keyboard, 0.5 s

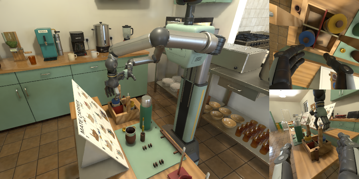R -74 494 1084, -7 3 -100, -100 1 8, 126, tips 0 -75 145, 23 74 147, 0 74 147, -23 74 147. L -145 515 842, -1 100 1, 64 2 -77, 52, tips 0 36 145, 23 -34 146, 0 -35 147, -23 -35 146. Base. Camera 682, 0 48 88, 100 0 0

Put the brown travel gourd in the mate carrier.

L> d28 f7 s113 e11 z17 thumb 0 4 0 index 0 -4 0 middle 0 -3 0 ring 0 -2 0
